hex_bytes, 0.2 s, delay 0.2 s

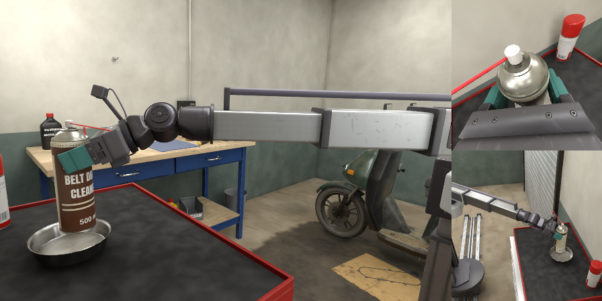R -291 135 529, -89 37 -27, -28 0 96, 65. Camera 339, 1 21 98, 100 -3 0

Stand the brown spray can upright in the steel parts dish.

800800800800800800693
